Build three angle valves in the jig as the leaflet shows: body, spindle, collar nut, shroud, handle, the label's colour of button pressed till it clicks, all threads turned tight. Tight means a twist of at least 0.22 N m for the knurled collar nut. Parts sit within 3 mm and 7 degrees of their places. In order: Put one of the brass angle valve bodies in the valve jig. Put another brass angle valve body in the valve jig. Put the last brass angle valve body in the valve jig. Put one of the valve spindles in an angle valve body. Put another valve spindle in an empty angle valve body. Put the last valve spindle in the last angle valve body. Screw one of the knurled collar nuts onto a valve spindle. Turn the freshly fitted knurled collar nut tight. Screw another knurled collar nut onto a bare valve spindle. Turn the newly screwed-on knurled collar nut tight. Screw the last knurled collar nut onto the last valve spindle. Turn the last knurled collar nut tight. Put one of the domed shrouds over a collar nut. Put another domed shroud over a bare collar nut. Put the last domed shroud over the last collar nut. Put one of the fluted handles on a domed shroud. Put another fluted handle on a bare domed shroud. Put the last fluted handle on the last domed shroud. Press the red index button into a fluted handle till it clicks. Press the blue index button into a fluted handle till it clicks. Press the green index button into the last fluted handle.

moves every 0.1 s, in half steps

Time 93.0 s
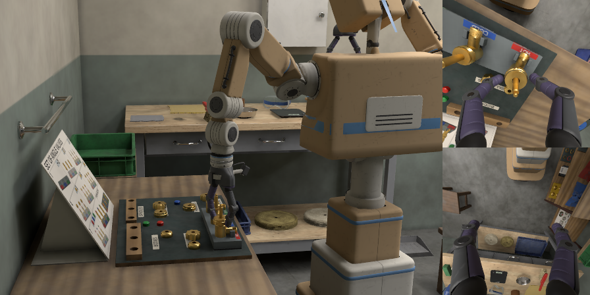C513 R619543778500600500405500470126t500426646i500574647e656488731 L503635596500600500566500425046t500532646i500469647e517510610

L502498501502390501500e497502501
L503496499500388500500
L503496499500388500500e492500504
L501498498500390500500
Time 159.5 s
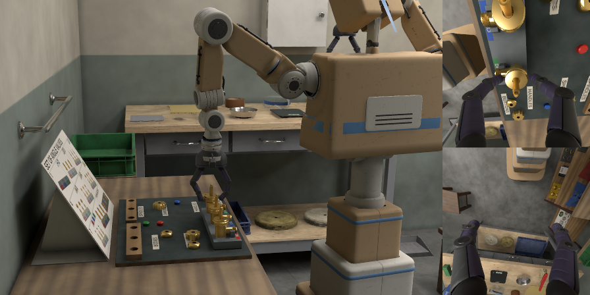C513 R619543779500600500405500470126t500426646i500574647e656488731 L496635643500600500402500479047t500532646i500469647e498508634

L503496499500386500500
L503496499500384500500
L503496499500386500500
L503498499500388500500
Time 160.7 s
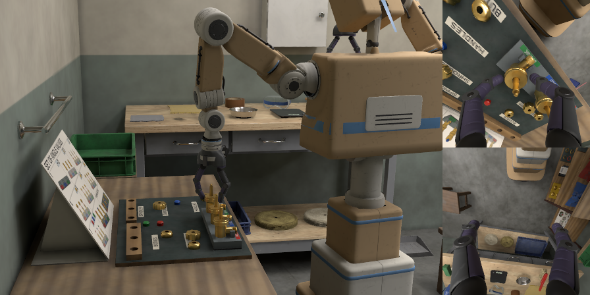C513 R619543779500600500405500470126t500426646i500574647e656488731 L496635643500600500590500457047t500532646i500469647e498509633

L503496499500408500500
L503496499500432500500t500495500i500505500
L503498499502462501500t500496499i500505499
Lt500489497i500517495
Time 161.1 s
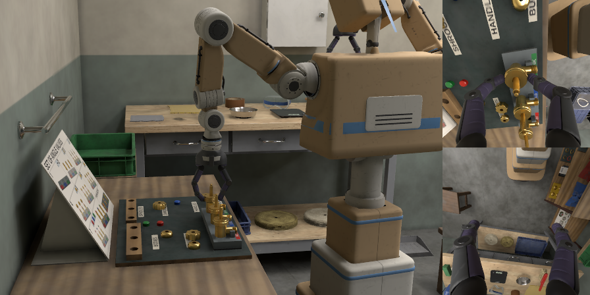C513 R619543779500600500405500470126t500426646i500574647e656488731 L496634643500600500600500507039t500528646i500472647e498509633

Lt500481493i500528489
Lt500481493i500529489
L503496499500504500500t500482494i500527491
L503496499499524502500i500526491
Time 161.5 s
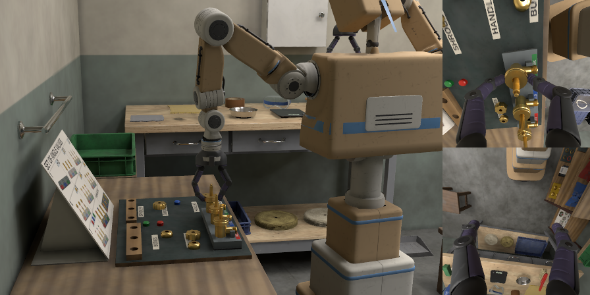C513 R619543778500600500405500470126t500426646i500574647e656488731 L496635643500600501600500506036t500526645i500474646e498509633

L503496499499548502500t500483495i500525492
L503496499500578500500t500484495i500524492
L503496499500602500500i500523492
L503496499500610500500t500485496i500522493
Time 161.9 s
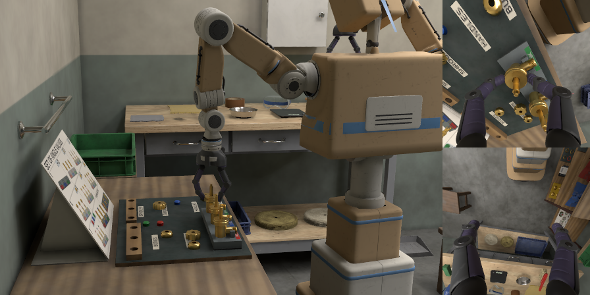C513 R619543778500600500405500470126t500426646i500574647e656488731 L496635643500600500590500456036t500526646i500474646e498509633

L503496499500614500500t500486496
L503496499500614500500i500521493
L503496499500614500500t500487496
L503496499499612502500i500520494
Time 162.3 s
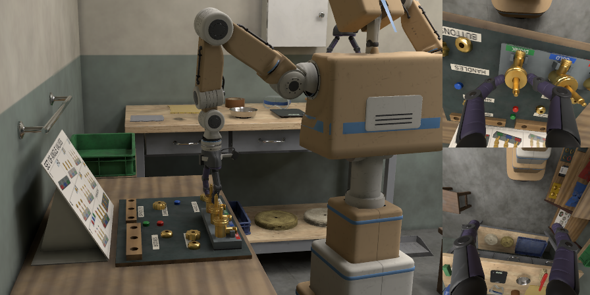C513 R619543779500600500405500470126t500426646i500574647e656488731 L496635643500600500529500404036t500526646i500474646e498508633

L503498499499616502500i500519494
L503498499500614500500t500488496
L503496499498612499500
L503496499500612500500
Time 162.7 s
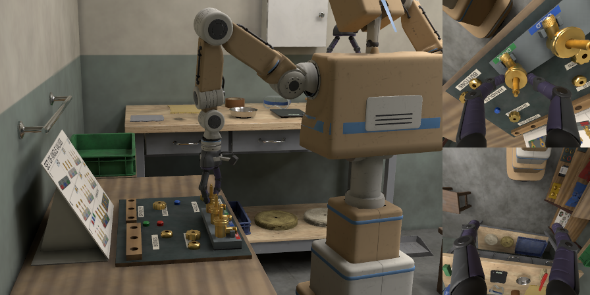C513 R619543778500600500405500470126t500426646i500574647e656488731 L496635643500600500448500415036t500526646i500474646e498509634

L503496497500612500500
L503496497500612500500t500487496i500520494
L503496499499614502500
L503498499499616502500
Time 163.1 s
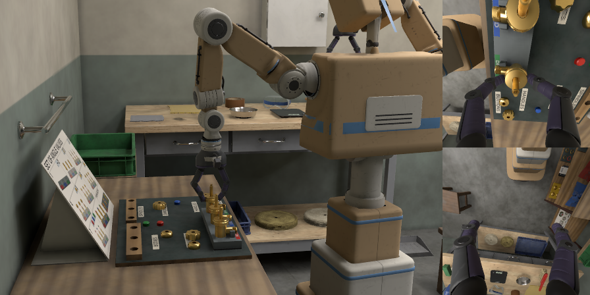C513 R619543779500600500405500470126t500426646i500574647e656488731 L496635643500600500402500482036t500526646i500474646e498508635

L503498499500612500500
L503496497500612500500
L503496497500614500500
L503496497500614500500
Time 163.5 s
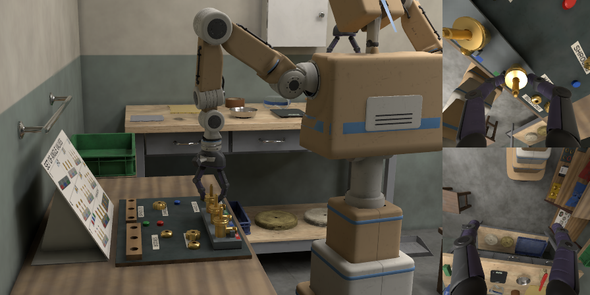C513 R619543779500600500405500470126t500426646i500574647e656488731 L496635643500600500420500560036t500526646i500474646e497508635

L503498499500614500500
L503498499499614502500
L503496499499614502500
L503496499500614500500
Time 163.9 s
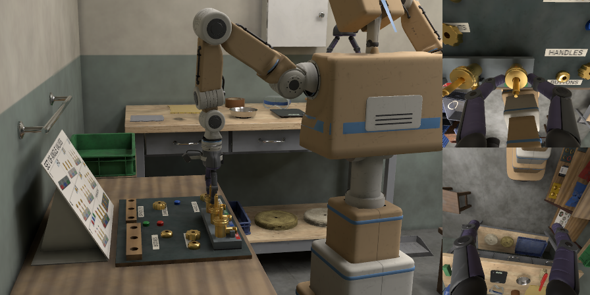C513 R619543779500600500405500470126t500426646i500574647e656488731 L496635643500600500489500599036t500527646i500474646e497508636

L501496498500614500500
L501496498500614500500
L503496499500610500500t500490498i500515496
L503498499500590500500t500497499i500505499
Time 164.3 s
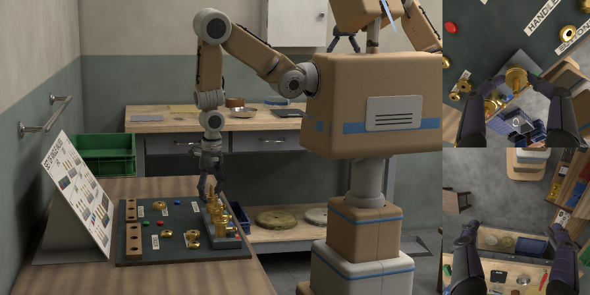C513 R619543778500600500405500470126t500426646i500574647e656488731 L496635643500600500566500575036t500527646i500474646e497508636

L503498499500564500500t500501500i500499500
L503496499500534500500t500503500i500497500
Lt500504500i500496500
Lt500503500
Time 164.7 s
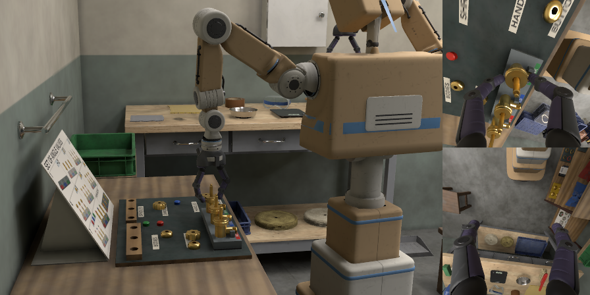C513 R619543779500600500405500470126t500426646i500574647e656488731 L496635643500600500586500552042t500530646i500471647e497508636

L503498499502500501500
hold
L503498499500500500500
hold
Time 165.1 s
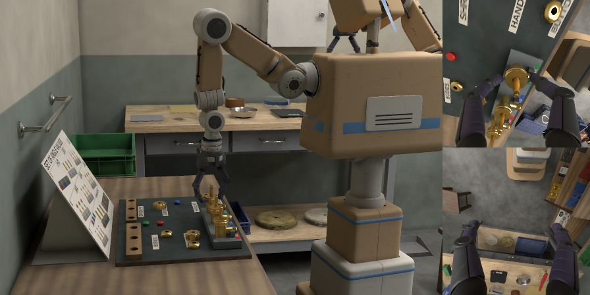C513 R619543778500600500405500470126t500426646i500574647e656488731 L496635643500600500586500552046t500532646i500469647e497508636

hold
L503496499500478500500
L503496499500452500500
L503496499500422500500
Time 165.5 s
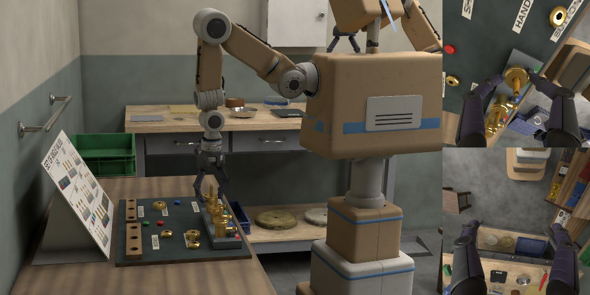C513 R619543778500600500405500470126t500426646i500574647e656488731 L496635643500600500576500565046t500532646i500469647e497508636

L503498499500400500500
L503498499500392500500
L503498499500390500500
L503496499500390500500
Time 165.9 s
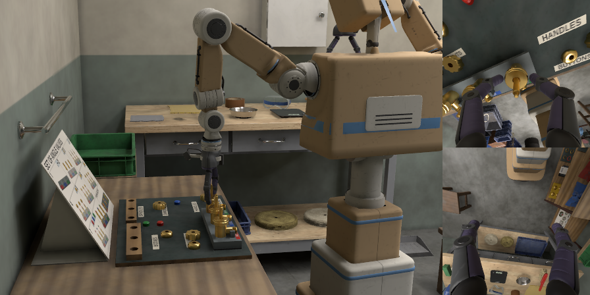C513 R619543778500600500405500470126t500426646i500574647e656488731 L496635643500600500512500599046t500532646i500469647e497509636

L503496499499388502500
L503496499499388502500
L503498499502390501500
L503498499502388501500
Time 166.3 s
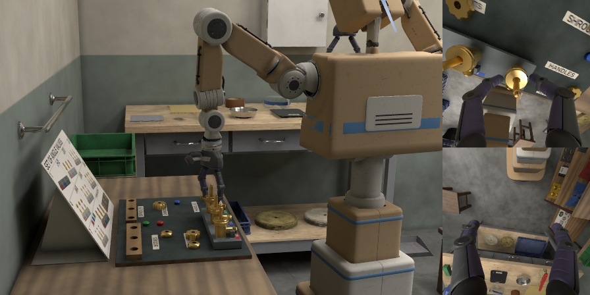C513 R619543779500600500405500470126t500426646i500574647e656488731 L496635643500600500436500577046t500532646i500469647e497508635

L503498499500388500500
L503496499500390500500
L503496499500390500500
L503498499500388500500
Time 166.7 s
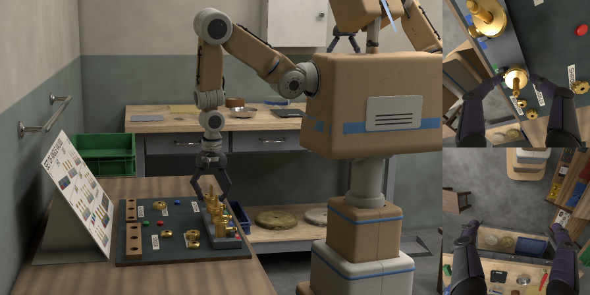C513 R619543779500600500405500470126t500426646i500574647e656488731 L496635643500600500400500506046t500532646i500469647e497508635

L503498499500390500500
L503498499500388500500
L503496499500394500500t500495500i500505500
L503496499500412500500
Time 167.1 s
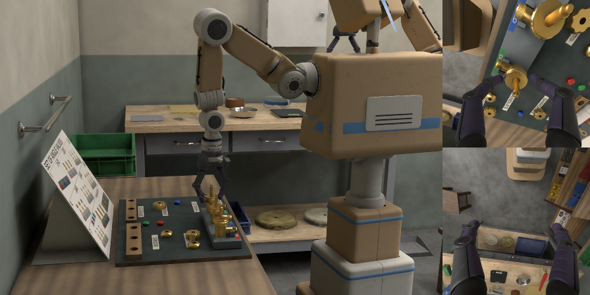C513 R619543778500600500405500470126t500426646i500574647e656488731 L496635643500600500427500432044t500531646i500470647e497509634

L503496499500438500500t500495500i500505500
L503498499500464500500t500499500i500501500
Lt500490497i500516495
Lt500479493i500531488
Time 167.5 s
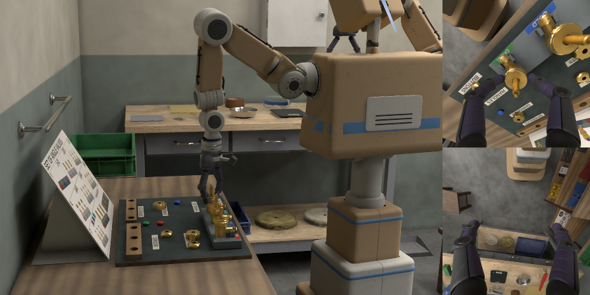C513 R619543778500600500405500470126t500426646i500574647e656488731 L496635643500600500450500414038t500527646i500473647e497509634

Lt500472488i500540480
L501496498500506500500i500539481
L501496498500534500500t500472488i500540481
L503496499502562501500
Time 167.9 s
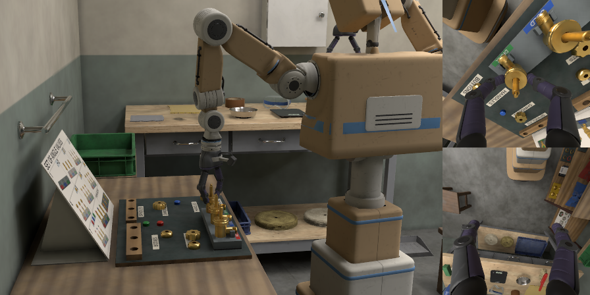C513 R619543778500600500405500470126t500426646i500574647e656488731 L496635643500600500442500419035t500525645i500474646e497509634

L503496499502564501500t500473489
L503498499500550500500
L503498499499542502500
L503498499499540502500
